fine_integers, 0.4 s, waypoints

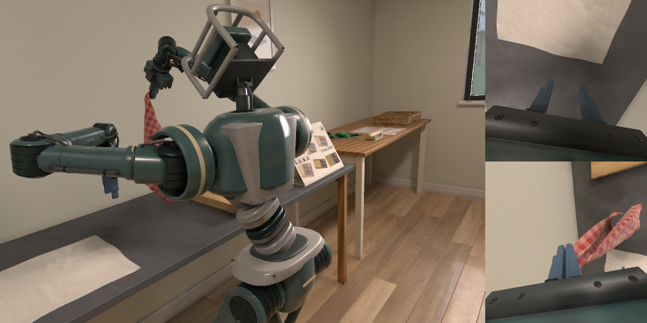R 533 -30 1311, 67 0 -74, -74 -9 -67, 2. L 469 217 1004, 14 0 -99, 99 0 14, 44. Base. Camera -569 630 1336, 68 -69 -25, -73 -68 -8
53336,-3006,131079,-18815,17209,-7264,212,46937,21711,100364,21431,21531,1593,4369,0,0,0

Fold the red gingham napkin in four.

53348,-3031,131075,-18811,17210,-7263,524,47031,21711,100415,21430,21531,1593,4368,8,0,-1
